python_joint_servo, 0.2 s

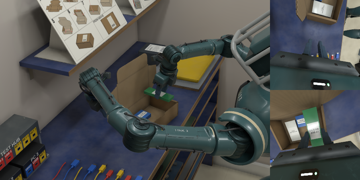R joints 98 14 -84 87 82 -93 71, 510 -2 935, 27 2 -96, 3 -100 -1, 41. L joints 110 51 -98 72 118 -93 -65, 533 298 981, 1 -34 -94, -100 -2 0, 21. Torso joints 272. Base. Camera -375 1181 1851, 56 -64 -52, -77 -64 -4
right.servo_j([1.706, 0.243, -1.467, 1.516, 1.436, -1.618, 1.233])
right.gripper.move(0.041)
left.servo_j([1.913, 0.885, -1.703, 1.248, 2.060, -1.627, -1.142])
left.gripper.move(0.021)
torso.move(0.272)
base.move(0.000, 0.000, 0.000)

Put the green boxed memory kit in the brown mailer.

right.servo_j([1.647, 0.223, -1.526, 1.524, 1.383, -1.548, 1.267])
right.gripper.move(0.038)
left.servo_j([1.912, 0.886, -1.704, 1.251, 2.060, -1.626, -1.141])
